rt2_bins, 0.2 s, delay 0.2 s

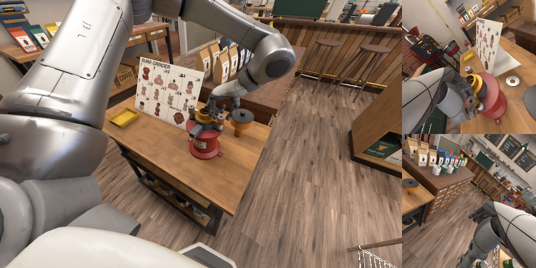R 406 -389 444, 0 0 -100, 100 0 0, 104, tips 9 -10 133, 25 112 135, 7 113 135, -11 113 131. L 533 138 222, -1 -1 -100, 8 -100 1, 28, tips 15 -29 134, 26 -73 135, 7 -73 135, -11 -44 71. Base. Head 25 45. Camera 128 31 547, 64 30 -71, 42 -91 0

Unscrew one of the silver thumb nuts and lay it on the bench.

0 128 128 128 128 128 128 0 128 128 128 128 128 128 128 128 128 128 128 128 127 127 128 127 127 39 186 128 128 128 128 128 128 128 128 128 128 128 128 128 128 128 128 128
